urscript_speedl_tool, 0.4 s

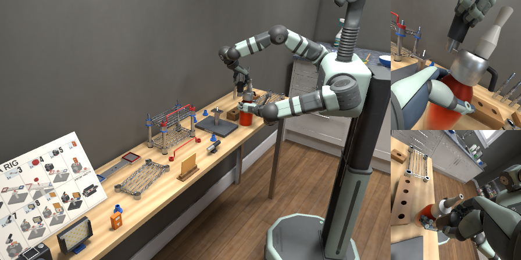R 248 661 1701, -2 100 1, 99 2 10, 32, tips 13 16 104, 19 60 106, 4 61 106, -10 55 102. L 298 794 1732, 4 27 96, 100 1 -4, 69, tips 14 1 105, 18 -82 106, 3 -79 107, -10 -82 104. Base. Camera 914, 0 49 87, 100 -1 0

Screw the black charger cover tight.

speedl(in_tool([0.000, -0.003, 0.000, 0.00, 0.01, -2.05]), a=5) # right
rq_move(115) # right
set_thumb([0.000, -0.013, 0.000]) # right
set_index([-0.002, 0.016, 0.000]) # right
set_middle([0.000, 0.010, 0.000]) # right
set_ring([0.000, 0.028, 0.000]) # right
speedl(in_tool([0.000, 0.000, -0.003, 0.00, 0.00, 0.00]), a=5) # left
rq_move(83) # left
set_thumb([0.000, 0.000, 0.000]) # left
set_index([0.000, 0.000, 0.000]) # left
set_middle([0.000, 0.000, 0.000]) # left
set_ring([0.000, 0.000, 0.000]) # left
set_base([0.000, 0.000, 0.000])
